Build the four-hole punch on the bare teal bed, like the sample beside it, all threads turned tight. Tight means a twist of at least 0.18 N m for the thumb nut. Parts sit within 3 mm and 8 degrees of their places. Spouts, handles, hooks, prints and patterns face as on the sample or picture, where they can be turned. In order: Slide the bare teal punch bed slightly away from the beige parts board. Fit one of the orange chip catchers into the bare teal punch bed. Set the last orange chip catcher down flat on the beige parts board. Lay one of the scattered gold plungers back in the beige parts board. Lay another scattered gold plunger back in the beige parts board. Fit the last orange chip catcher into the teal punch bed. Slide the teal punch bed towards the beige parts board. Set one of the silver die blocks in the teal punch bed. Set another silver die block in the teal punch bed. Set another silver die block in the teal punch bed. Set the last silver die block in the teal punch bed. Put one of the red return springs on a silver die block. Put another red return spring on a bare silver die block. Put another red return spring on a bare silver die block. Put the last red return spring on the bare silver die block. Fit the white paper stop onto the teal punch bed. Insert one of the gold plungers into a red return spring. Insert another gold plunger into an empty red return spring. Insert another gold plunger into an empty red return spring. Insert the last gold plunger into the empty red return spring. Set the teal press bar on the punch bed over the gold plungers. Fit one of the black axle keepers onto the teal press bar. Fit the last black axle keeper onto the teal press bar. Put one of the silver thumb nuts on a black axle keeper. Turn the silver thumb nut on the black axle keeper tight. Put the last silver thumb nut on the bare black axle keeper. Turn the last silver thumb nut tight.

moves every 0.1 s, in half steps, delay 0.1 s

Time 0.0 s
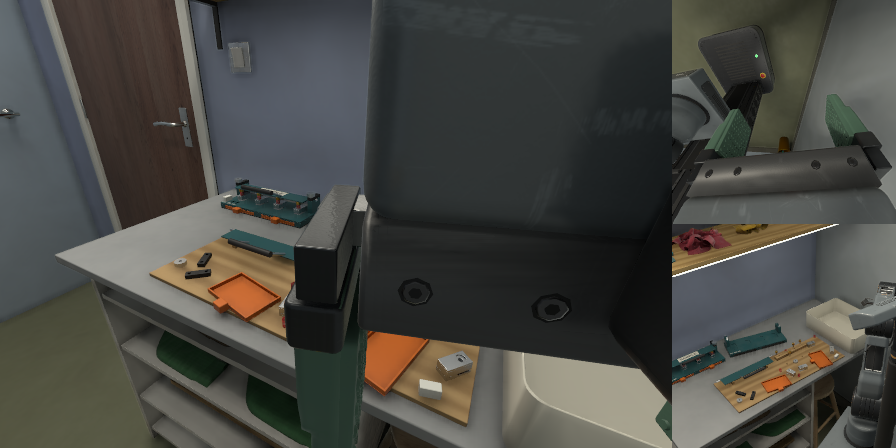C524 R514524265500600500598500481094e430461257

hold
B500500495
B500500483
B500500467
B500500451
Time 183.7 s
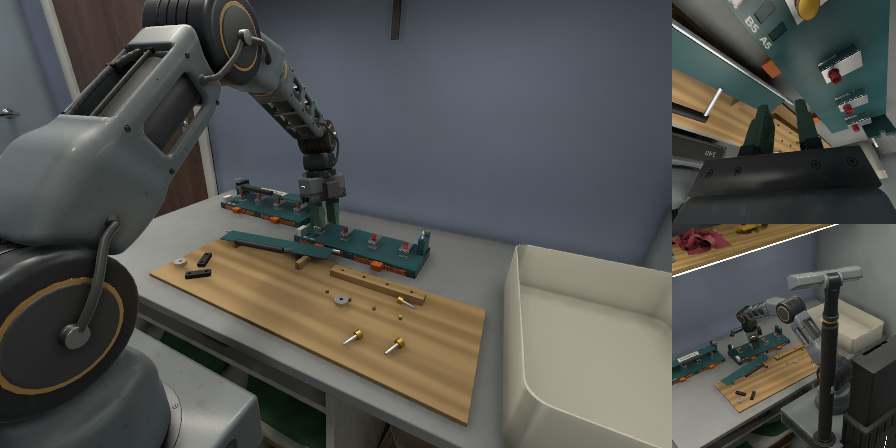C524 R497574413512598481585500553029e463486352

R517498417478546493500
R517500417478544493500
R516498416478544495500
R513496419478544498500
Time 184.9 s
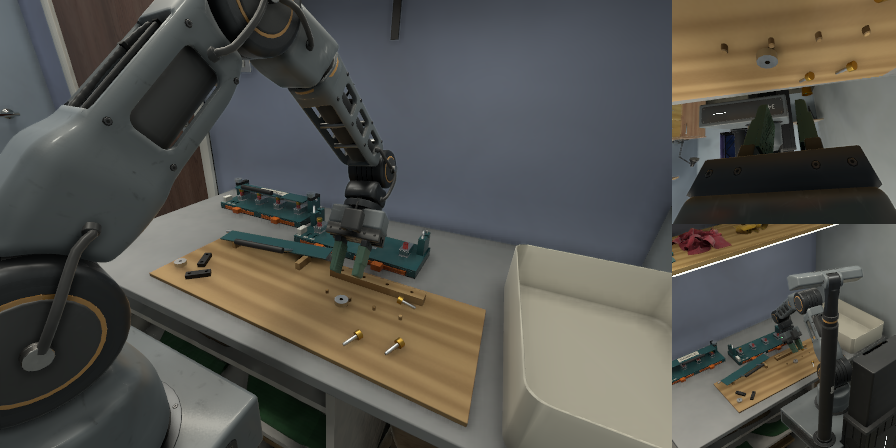C524 R506572359472576441590499456029e477481338

R509512428482544514500
R508524438483544515500
R503536464486542514500
R498540486486540514500
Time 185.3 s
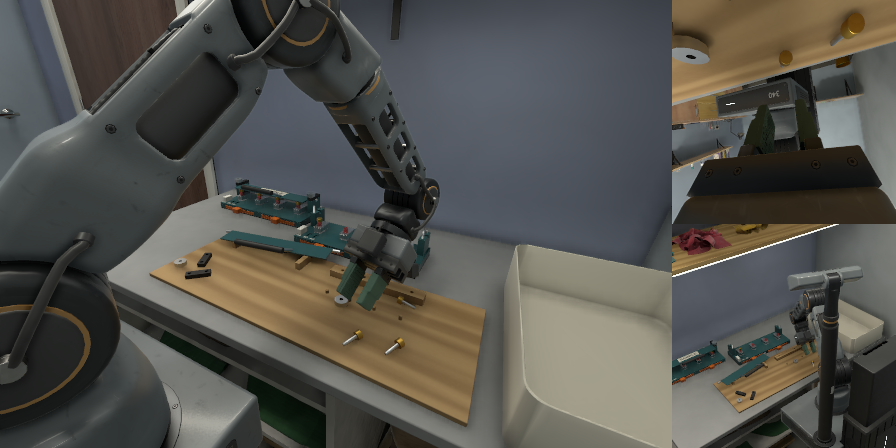C524 R508575343446564446571500429029e486484332

R497526500493524509500
R499510502498510503500
hold
hold
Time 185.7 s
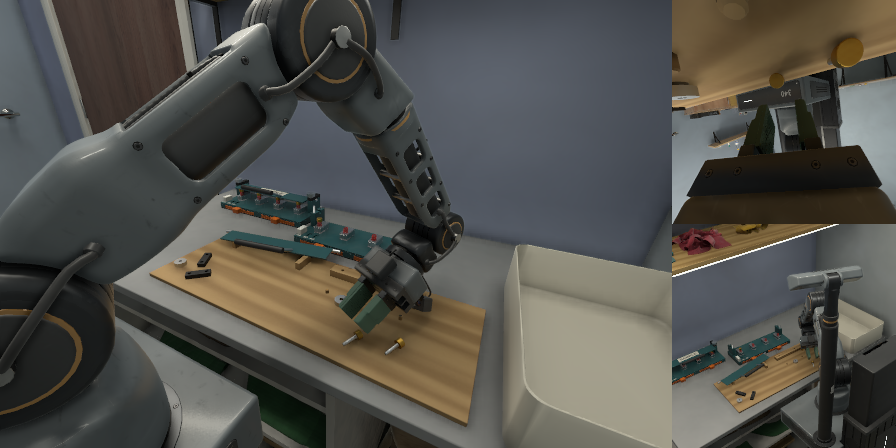C524 R508580342432557454555499417029e493490332

R502516501
R502530501
R502532501
R500526500
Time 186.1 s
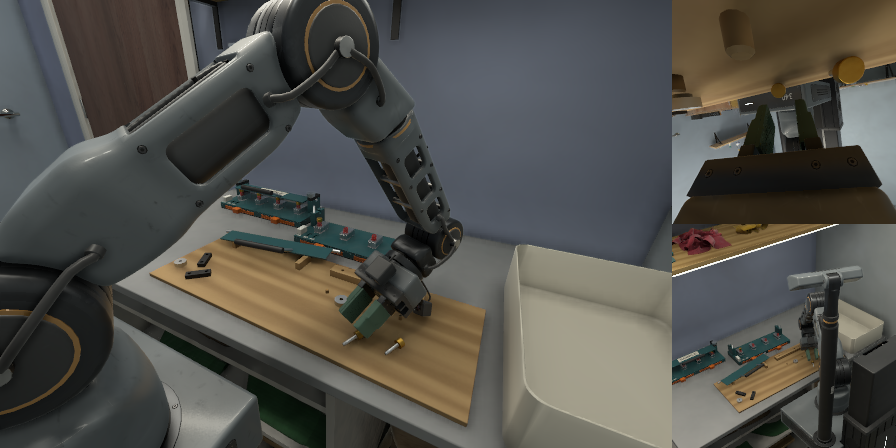C524 R508584342432557454555499417029e495492333

R500516500
hold
hold
R500498500501500498481
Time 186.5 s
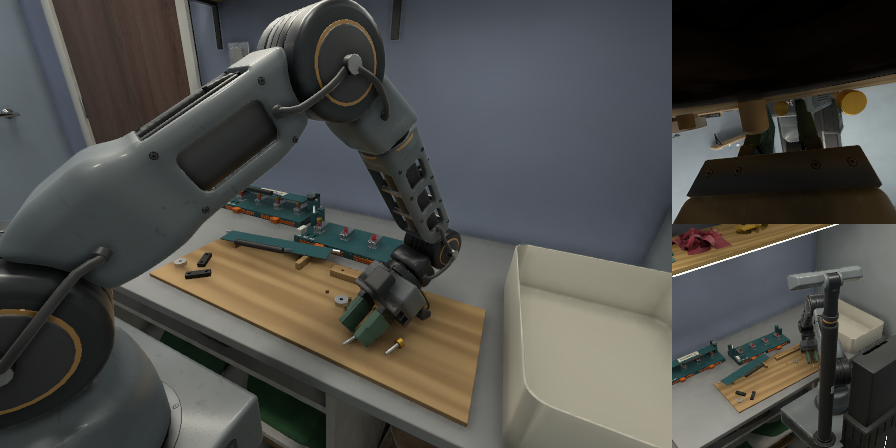C524 R508587342432557454555499417029e496495333

hold
hold
hold
hold
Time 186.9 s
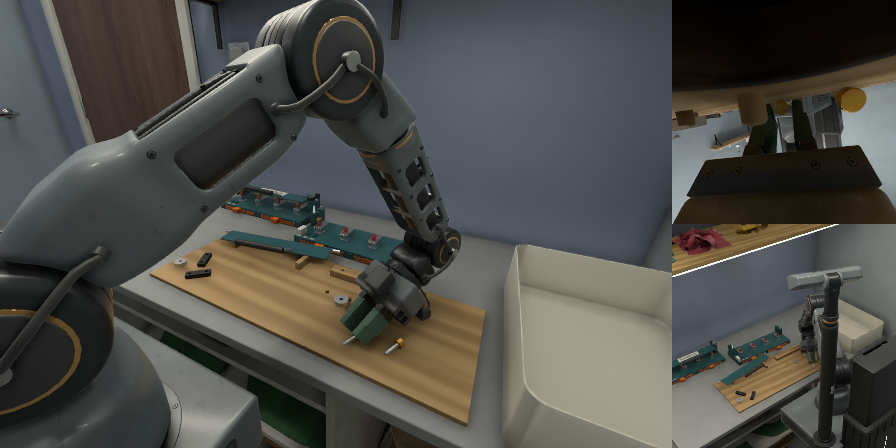C524 R508587342432558455555499417017e496494333

hold
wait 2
R500476500
R502452501501500498500
R503438510509496489500
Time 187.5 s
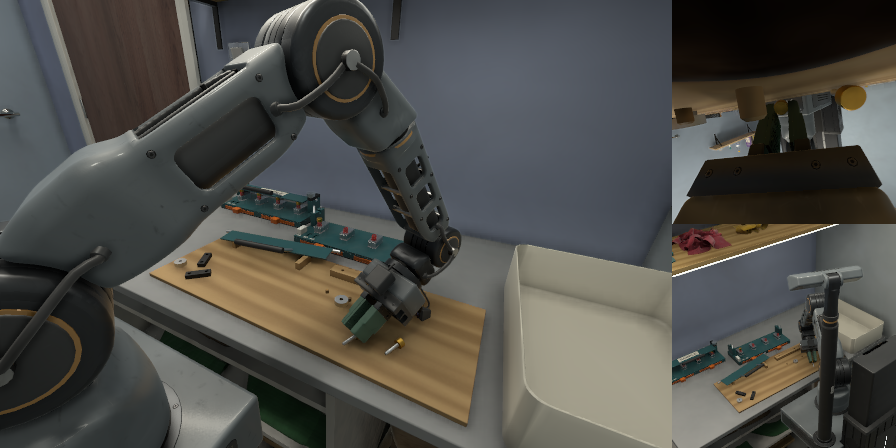C524 R508585342432557454555499417014e495493333

R501438521516490477500
R501450541521488471500
R500466558522488472500
R500484571524488473500
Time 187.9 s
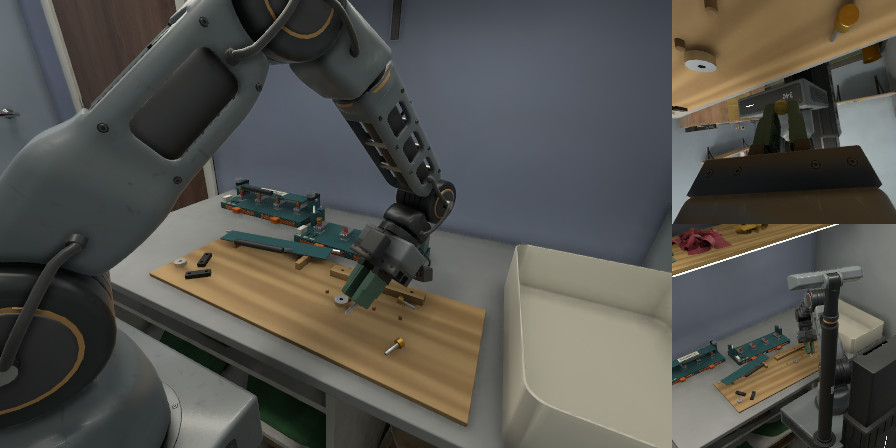C524 R508573347444571458560499420014e485481329

R500496577525490471500
R500502577525490471500
R500504577524488473500
R499504578525488474500
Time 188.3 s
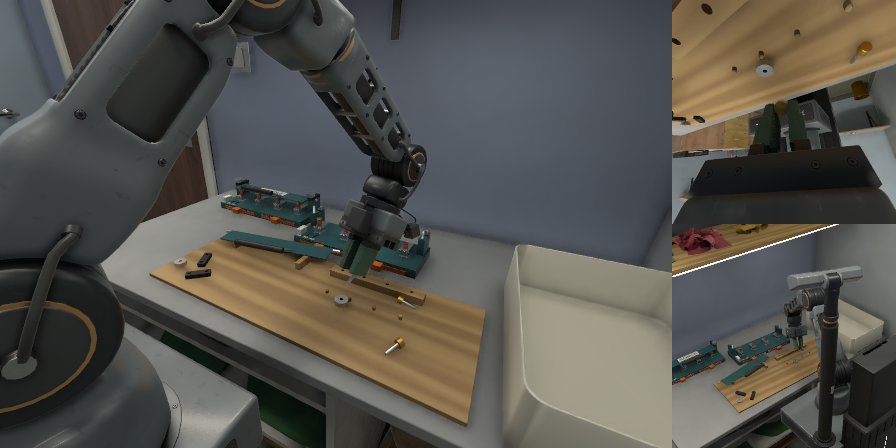C524 R508571363464588468567500425014e477477331

R498502580525488474500
R499502578528488474500
R501502580528488474500
R501502580529490477500
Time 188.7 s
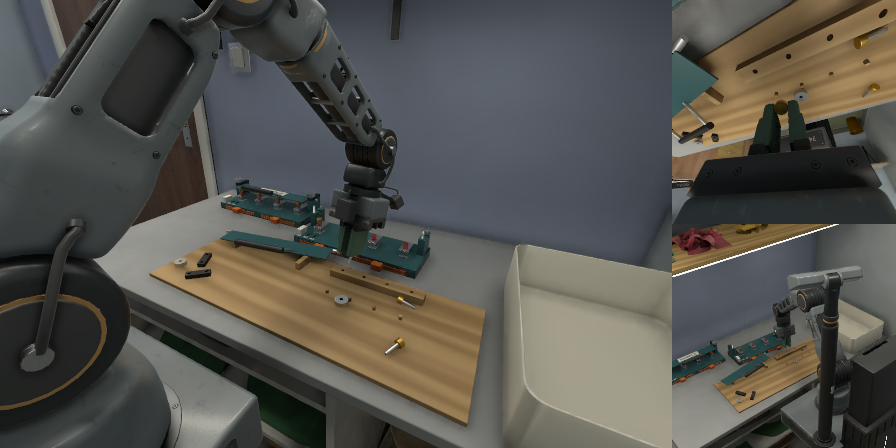C524 R508572382488598486574500433014e470475334

R498500580529490477500
R498500580529488477500
R498498580531488476500
R500500581532488479500
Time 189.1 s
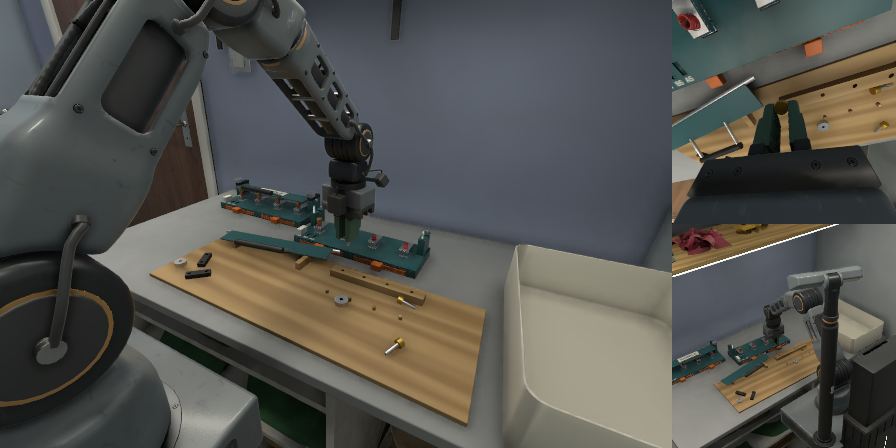C524 R508572398504600504579499438014e467475336

R498498580532488479500
R499498578532488479500
R499500576530488481500
R499510560519494489500
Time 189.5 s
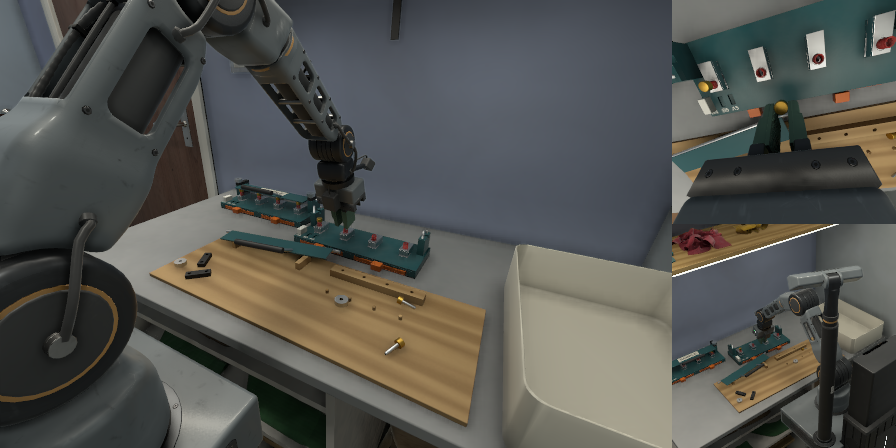C524 R508571415518594528584500446014e465476340

R499518537505498497500
R499514517
hold
hold
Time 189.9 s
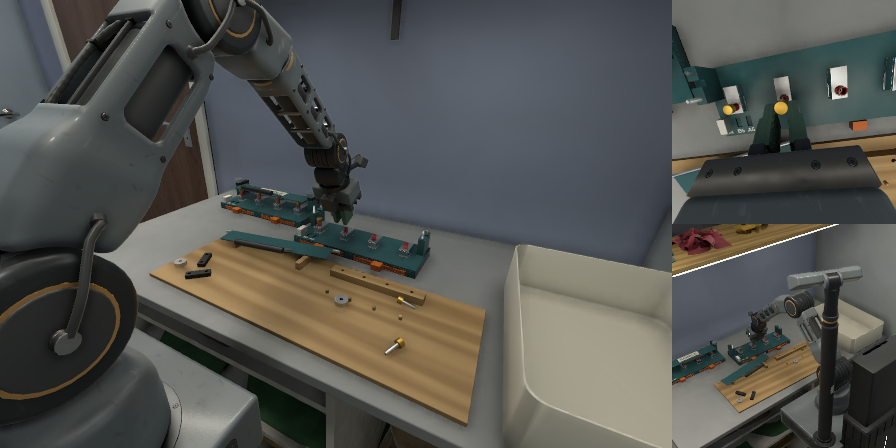C524 R507574425521591536586500449014e465480344

hold
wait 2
R500504500
R500506500
R501508498
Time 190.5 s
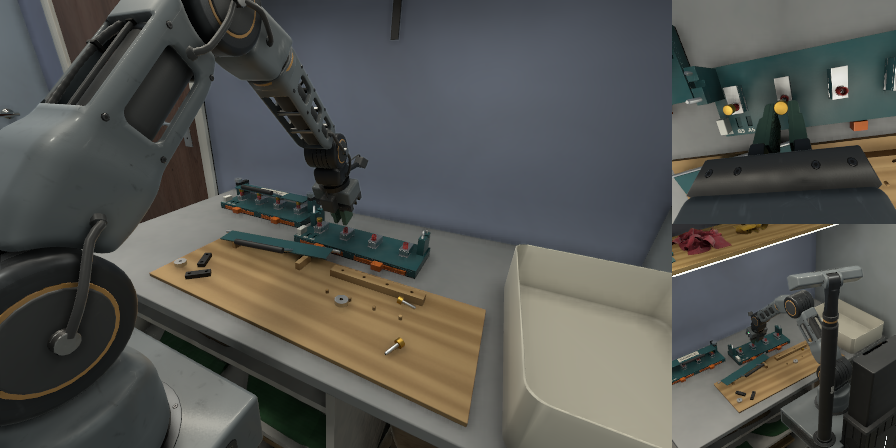C524 R507574424521591536586500449014e465480344

R501508498
R500510500
R500514500
R500514500
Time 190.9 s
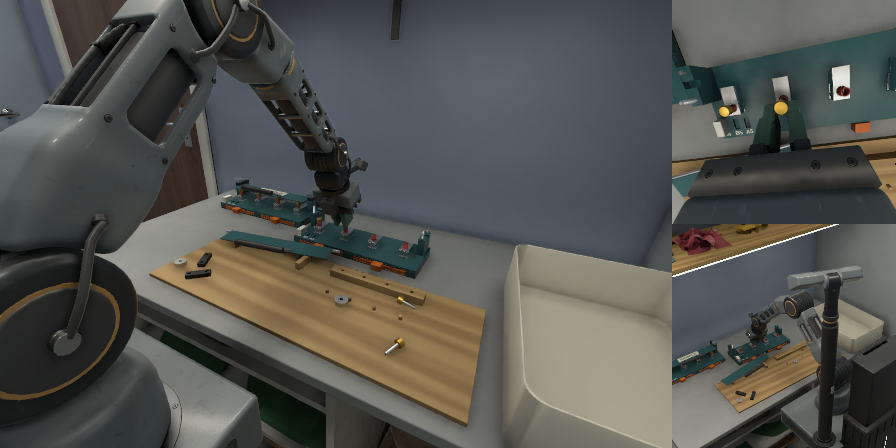C524 R507576424521591536586500449014e466481345

R500514500
R500512500
R500512500
R500514500
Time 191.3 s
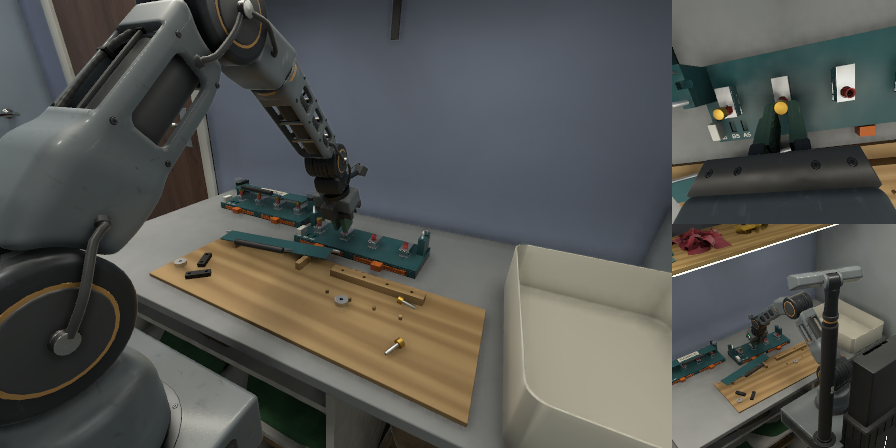C524 R507579424521591536586500449014e466482346

R500514500
R500514500
R500512500
hold
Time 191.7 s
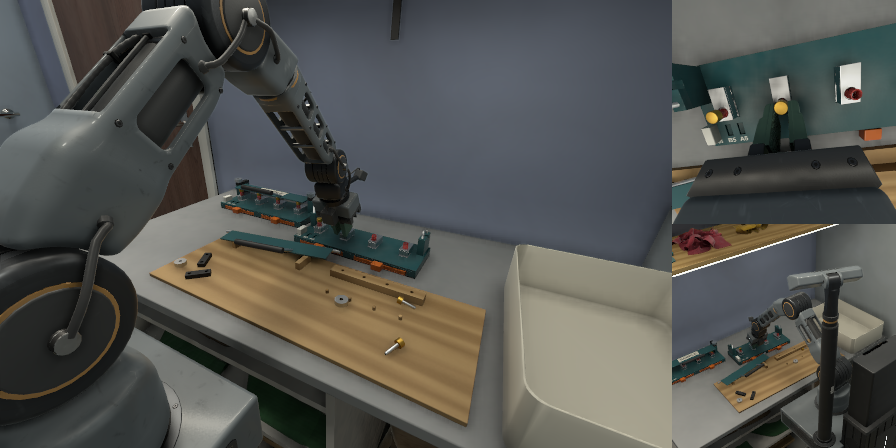C524 R507582424521591536586500449014e467484347

R500504500500500500500
hold
hold
R500500500
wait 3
R500500500500500500510
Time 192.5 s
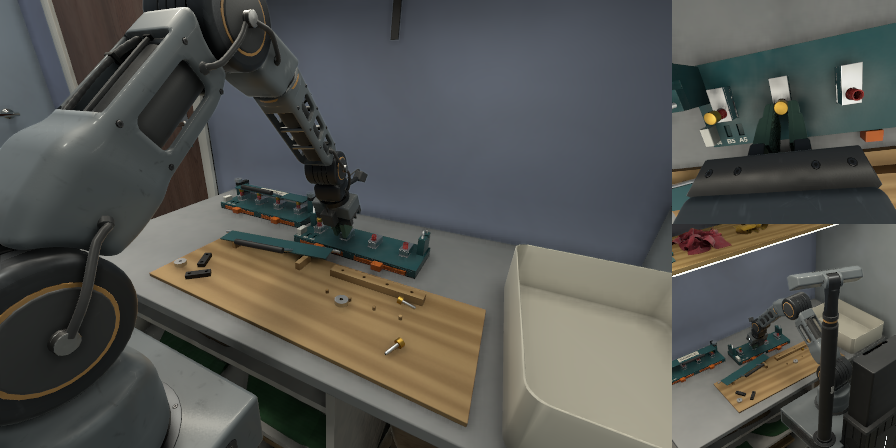C524 R507583424522591536586500449014e467484347

R500500500500500500507
hold
hold
hold
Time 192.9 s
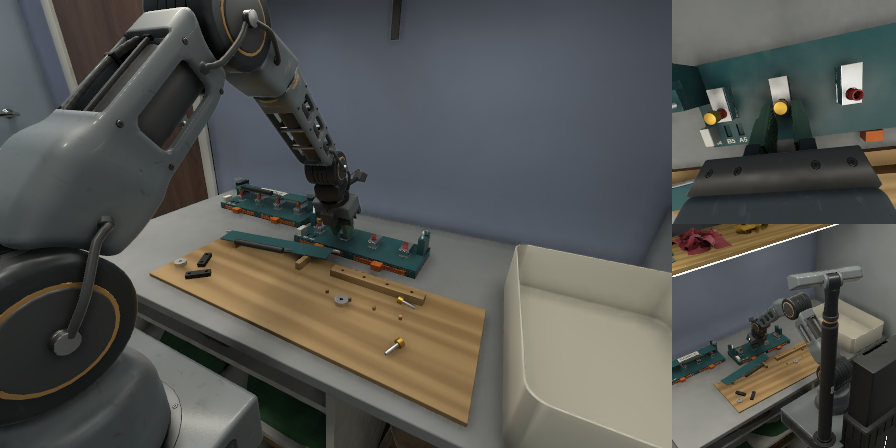C524 R507583424522591536586500449021e467484347

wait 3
R500480500
R501460496499502502500
R503450477488506509500
R509456456476508514500
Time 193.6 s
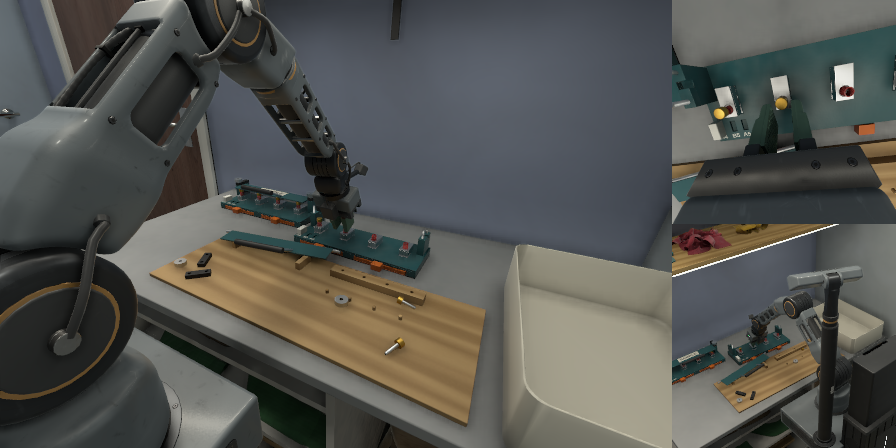C524 R507577423521592534585500448021e466482346

R514472437471510518500
R518492420471512520508
R517502414471512520500
R518502412471512520500
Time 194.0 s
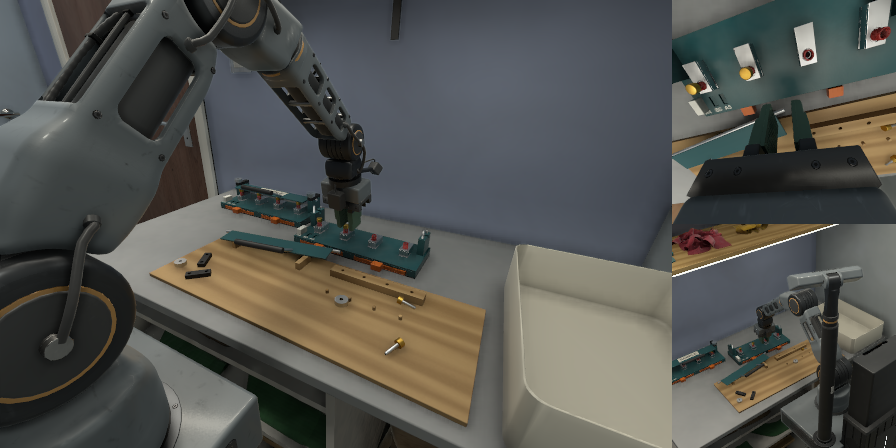C524 R510572409510599514581500441021e467478341

R518500412471512520500
R517500414473512522500
R518502412473512525500
R518502412473512525500
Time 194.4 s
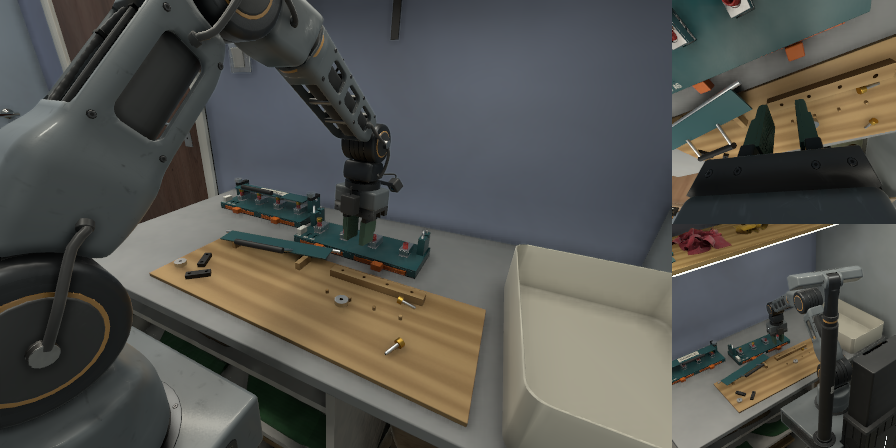C524 R514572390494600493575500434029e472478337

R518500412473512525500
R515498413473512525500
R517498414473512525500
R517500417476510524500
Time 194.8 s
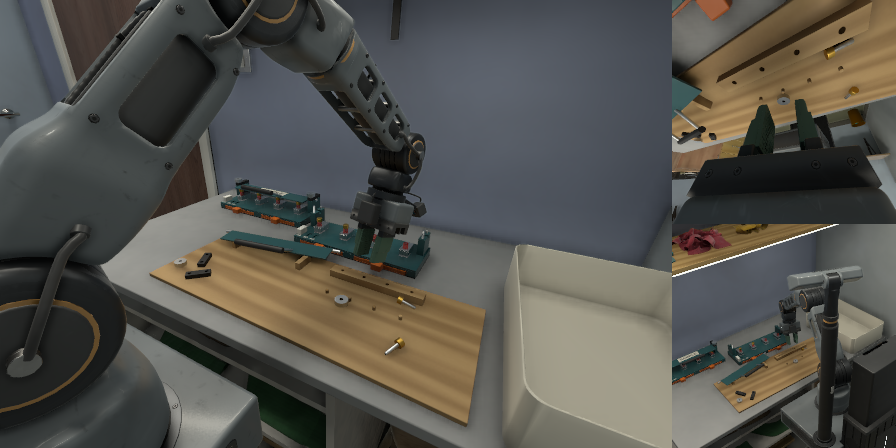C524 R517572371474594476569500427029e478479334

R517498414477510525500
R516496416476512527500
R516496416476512527500
R518500420478512528500
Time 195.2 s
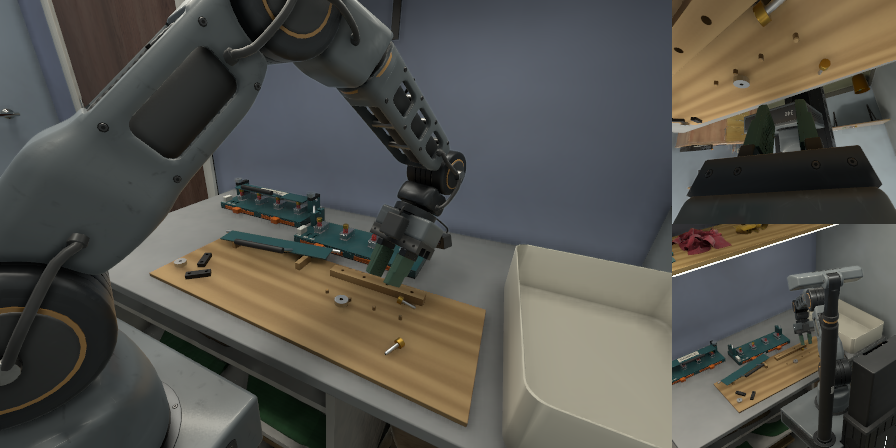C524 R521571353454581464562500422029e486482330

R515514426478512528500
R511532437480510525500
R507544462488506516500
R502544484
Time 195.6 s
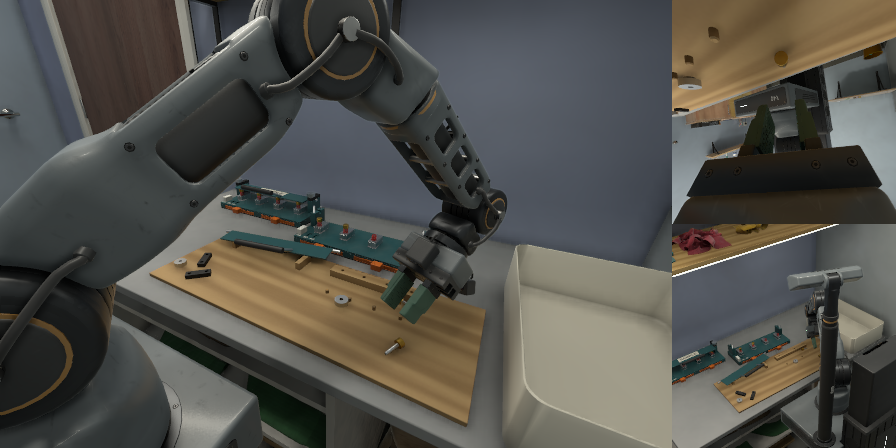C524 R524575338437565458555500417029e495490327

R500528497
R500510500
hold
hold
R497516500500498500500
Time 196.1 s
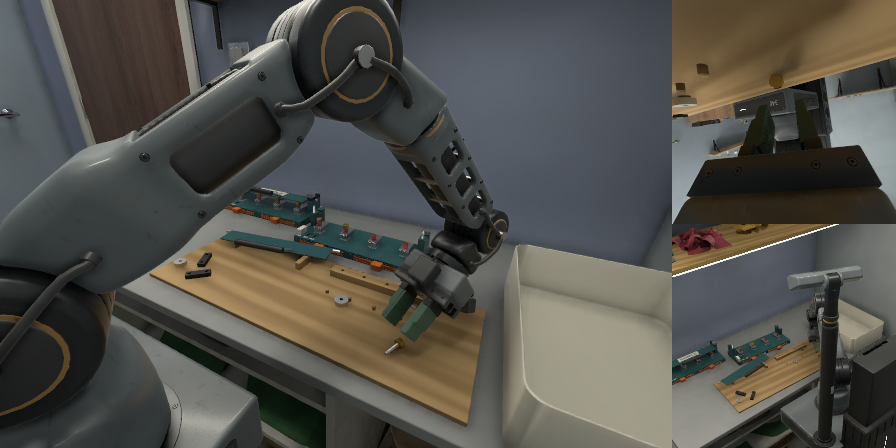C524 R524580337436564457555499417029e499494328

R497532500
R497534500500498500500
R500526500
R500514500
